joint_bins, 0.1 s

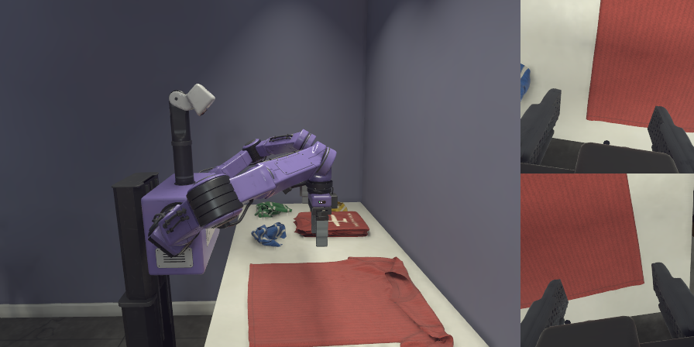R joints 137 49 63 104 -21 -115 87, 464 -212 1093, 0 0 -100, 1 -100 0, 83. L joints 122 45 82 103 -22 -124 101, 463 168 1093, 0 1 -100, 0 -100 -1, 86. Torso joints 705. Base. Camera 340 -1090 1456, -3 98 -21, 100 3 -3

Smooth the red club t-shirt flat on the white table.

128 128 128 128 128 128 128 226 128 128 128 128 128 128 128 234 128 107 128 128
